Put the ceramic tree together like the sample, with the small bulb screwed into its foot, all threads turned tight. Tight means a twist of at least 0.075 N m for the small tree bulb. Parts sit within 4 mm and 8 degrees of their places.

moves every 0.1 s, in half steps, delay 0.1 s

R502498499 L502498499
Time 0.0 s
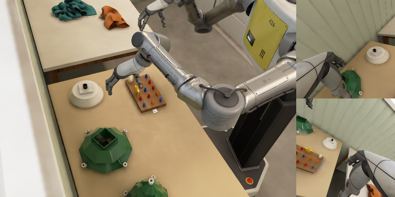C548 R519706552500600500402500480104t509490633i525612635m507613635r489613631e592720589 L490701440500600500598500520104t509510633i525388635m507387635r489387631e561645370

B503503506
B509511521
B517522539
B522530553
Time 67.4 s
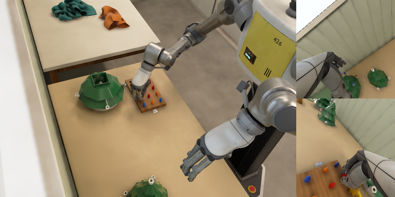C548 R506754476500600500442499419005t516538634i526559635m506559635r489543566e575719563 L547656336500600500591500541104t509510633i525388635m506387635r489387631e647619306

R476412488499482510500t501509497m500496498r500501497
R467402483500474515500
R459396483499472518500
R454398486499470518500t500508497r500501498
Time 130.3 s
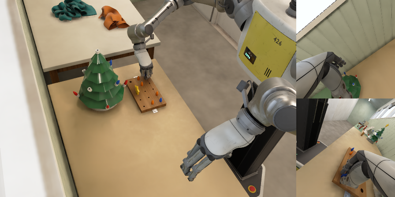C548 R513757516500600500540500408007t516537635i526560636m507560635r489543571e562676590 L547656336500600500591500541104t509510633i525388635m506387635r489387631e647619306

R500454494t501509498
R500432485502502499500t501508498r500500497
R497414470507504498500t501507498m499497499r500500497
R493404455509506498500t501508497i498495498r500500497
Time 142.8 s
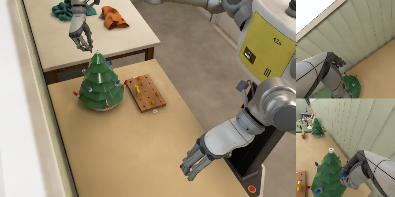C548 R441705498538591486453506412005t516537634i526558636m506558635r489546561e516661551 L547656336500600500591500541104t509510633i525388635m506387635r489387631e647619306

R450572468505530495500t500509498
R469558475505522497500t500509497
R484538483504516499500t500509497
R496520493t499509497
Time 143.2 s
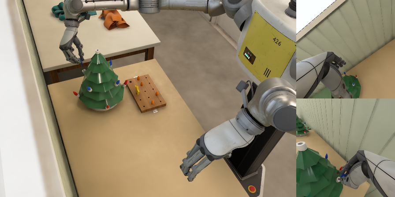C548 R433717493539590482439511422005t516538634i526558636m506559635r489546561e513665540 L547656336500600500591500541104t509510633i525388635m506387635r489387631e647618306

Rt499508497
Rt499508497
Rt499508498
Rt499509498
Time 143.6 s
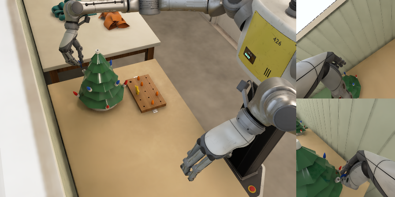C548 R433718492539590482438511422005t516537634i526558636m506559635r489546561e513666540 L547656336500600500591500541104t509510633i525388635m506387635r489387631e647618306

Rt499509498
R504498499t499509498
Rt499509497
R504496499t499509497i498494498
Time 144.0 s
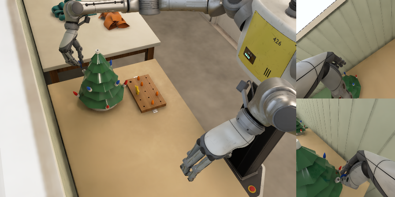C548 R433718492539590482438511422005t516537635i526558636m506558635r489546561e513666540 L547656336500600500591500541104t509510633i525388635m506387635r489387631e647619306

R504496499t499509497
Rt499508497
Rt499508497
R504500499502500501500t499509497
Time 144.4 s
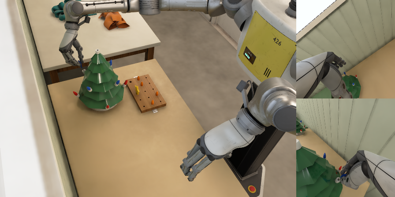C548 R433718492539590482438511422005t516537634i526558636m506558635r489546561e513666541 L547656336500600500591500541104t509510633i525388635m506387635r489387631e647619306

R507506498t499509498m500498499
R511510497504498501500t499509498
R511514497504498501500t499509498
R511516497t499509497
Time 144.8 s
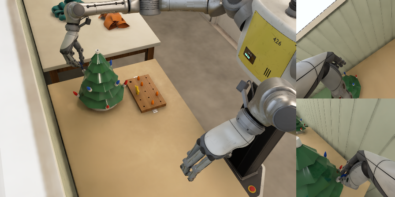C548 R434720492538591485439513422005t516537634i526558636m506559635r489546561e514667541 L547656336500600500591500541104t509510633i525388635m506387635r489387631e647619306

R512518495t498509497
R511514497t498509497
R509510498t498508497
R506504500t498508497
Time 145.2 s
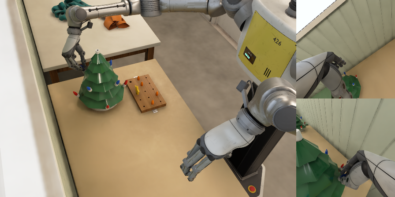C548 R436724491538591485439513422005t516537634i526558636m507559635r489546561e515669542 L547656336500600500591500541104t509510633i525388635m506387635r489387631e647619306

Rt498508497
Rt498509498
Rt498509498
Rt498509498
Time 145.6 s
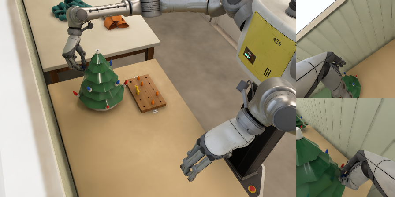C548 R436724491538591485439513422005t516537634i526558636m507559635r489546561e515670542 L547656336500600500591500541104t509510633i525388635m506387635r489387631e647619306

Rt499504499i499497499m500499500
R502500501502502501500t500500499i500499500m500499500
Rt500499500i500501500m500501500
R504498501
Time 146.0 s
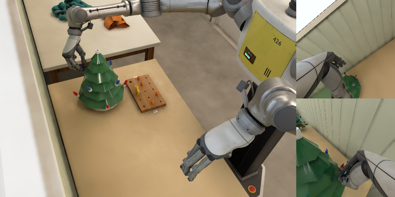C548 R436724491538591485438514423007t516536634i526559636m507559636r489546561e515670542 L547656336500600500591500541104t509510633i525388635m506387635r489387631e647619306

Rt500499500i500501500m500502500
Ri500502500m500502500
R502494501t499495500i500506500m500506500r500500501
R498486501t499492500i499512499m500511500r500498505
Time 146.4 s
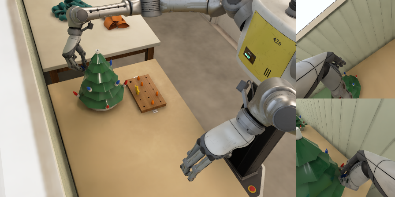C548 R436724491538591485438514423011t516534634i526561636m507562635r489546561e515670543 L547656336500600500591500541104t509510633i525388635m506387635r489387631e647619306

R495470511500502500500r500497507
R496452524502504501500t499497500i500507500r500498507
R505440545503504505500r500499505e508468539
R522438568504508507500t500502500r500500504
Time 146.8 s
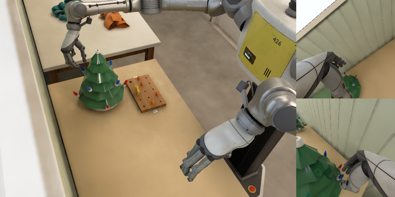C548 R435716496537592486436514424028t515528634i525572636m507571636r489543569e515665547 L547657336500600500591500541104t509510633i525388635m506387635r489387631e647619306

R540442585504510507500
R553448590504512507500
R562456588506512510500
R571464583506510510500
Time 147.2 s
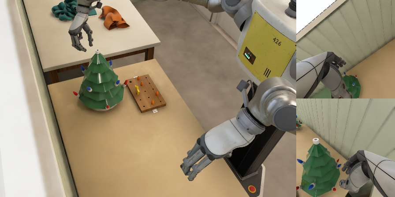C548 R444705514529595487429512430026t515530634i526572636m507571636r489543571e528658570 L547656336500600500591500541104t509510633i525388635m506387635r489387631e647619306

R582474573506510508500e587438595
R594486560504512507500
R603500539504512507500
R606516515506512508500
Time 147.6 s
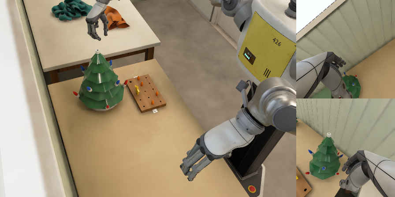C548 R462703526521597489423510437026t515530634i526572636m507571636r489543571e548641588 L547656336500600500591500541104t509510633i525388635m506387635r489387631e647619306

R602532487506510508500
R594544463506510508500
R584554446506510508500
R577560435504510507500
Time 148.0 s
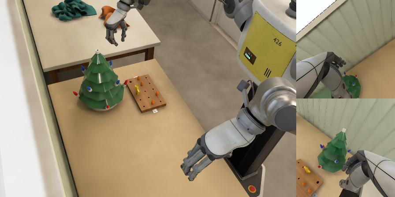C548 R481711520514599493418508444026t515530634i526572636m507572636r489543571e557627592 L547656336500600500591500541104t509510633i525388635m506387635r489387631e647619306

R569562427504512507500e504610517
R559562424504512509500e500652508 Le498498499
R549562422503512511500
R544566418505512512500
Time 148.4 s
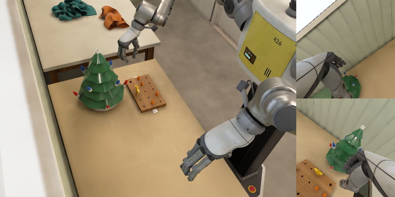C548 R494725505508600496413505451026t515530634i526572636m507572636r489543571e558654594 L547656336500600500591500541104t509510633i525388635m506387635r489387631e647619306

R540566419506510510500
R534564424506510510500
R526556439504508507500
R519540458503506505500
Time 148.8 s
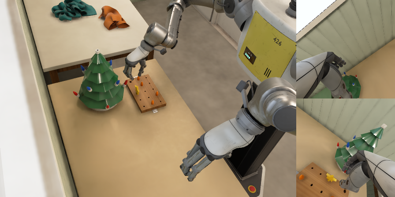C548 R500738489502600499409501458026t515530634i526572636m507571636r489543571e557684583 L547656336500600500591500541104t509510633i525388635m506387635r489387631e647619306

R512522476
R506510491501500502500
hold
hold
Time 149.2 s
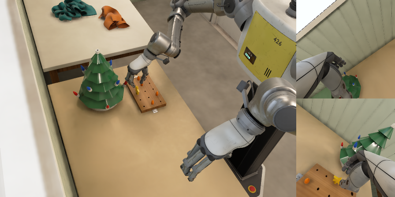C548 R501742486500600500409500459026t515530634i526572636m507571636r489543571e557690580 L547656336500600500591500541104t509510633i525388635m506387635r489387631e647619306

hold
R501498502
hold
R501498504
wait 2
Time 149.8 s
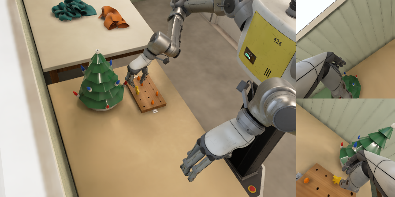C548 R501742487500600500409500459026t515530634i526572636m507571636r489543571e557689581 L547656336500600500591500541104t509510633i525388635m506387635r489387631e647619306

hold
R500508500500502500500t501504500i500495500m500496500
R500518500500504500500t501505500i500493500m500494500
R502528501500504500500t501505500
R502532501500504500500t501504500i500493499m500494499
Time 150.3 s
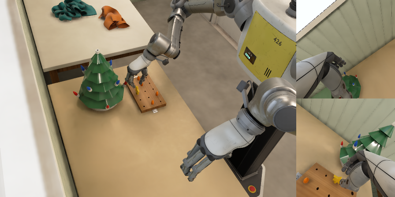C548 R501744487500600500408500460017t516534634i526567636m507567636r489543571e558692580 L547656336500600500591500541104t509510633i525388635m506387635r489387631e647619306

R502532501t501504500i500493499m500494499
R501528502t501504500m500495500
R502520501t501504500i500495500m500496500
R502512501t500502500i500496500m500496500
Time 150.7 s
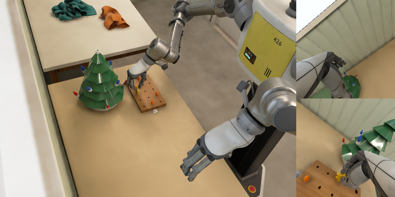C548 R501751487500600500408500462007t516538634i526560635m507561635r489543571e560696578 L547656336500600500591500541104t509510633i525388635m506387635r489387631e647619306

Rt500503499i500500499m500499499
Rt501507498i499498499m500498499r500500498
Rt501510497r500500497
Rt501509498i499496499m500496499r500500497
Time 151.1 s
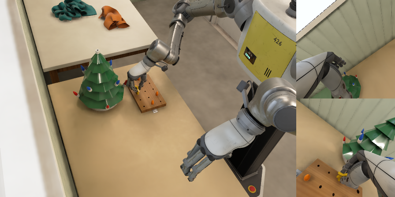C548 R501752487500600500408500462005t517539634i526560635m507560635r489543570e560696578 L547656336500600500591500541104t509510633i525388635m506387635r489387631e647619306

R502492501t501508497i499495498m500496498r500500497
R502480501t500508498r500500497e489486503
R499458502500498500500t501508497r500500497e479470509
R498438501500492500500t501508498r500500497
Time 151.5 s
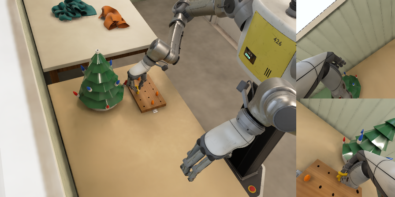C548 R501749487500600500408500462004t517539634i526559635m507560635r489543566e558693579 L547656336500600500591500541104t509510633i525388635m506387635r489387631e647619306

R492428498500482500500
R486426496500474500500t501508498r500501497
R482426497498468499500
R478428498498464499500
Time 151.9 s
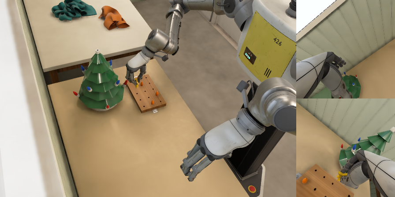C548 R499735486500600500414500449004t517539634i526559635m507560635r489544563e552679583 L547656336500600500591500541104t509510633i525388635m506387635r489387631e647619306

R476430498500462500500t501508498r500501498
R474430497500464500500
R472432497498464499500
R472432497498464499500r500502499
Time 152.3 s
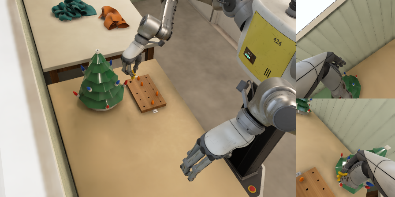C548 R493721486500600500430500428004t517539634i526559635m507560635r489545561e546660585 L547656336500600500591500541104t509510633i525388635m506387635r489387631e647619306

R470434496500464500500
R468434496500464500500
R468436496500464500500
R468434496500464500500
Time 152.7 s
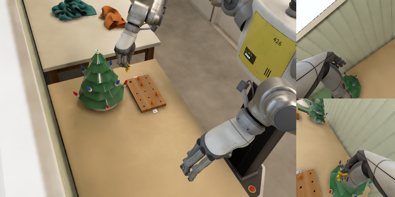C548 R486707485500600500452500412004t517539634i526559635m507560635r489547560e541646583 L547656336500600500591500541104t509510633i525388635m506387635r489387631e647619306

R466436495500462500500
R466436495501462498500
R466438495501464498500
R464438495500464500500
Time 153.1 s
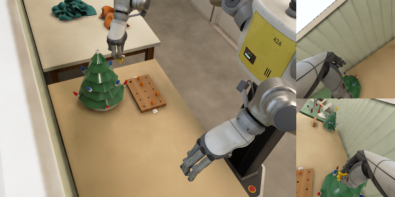C548 R479694484500600500477500403004t517539634i526559635m507560635r489547560e535643578 L547656336500600500591500541104t509510633i525388635m506387635r489387631e647619306

R462438494500462500500
R462440494500462500500
R460442494500464500500
R456446495500464500500
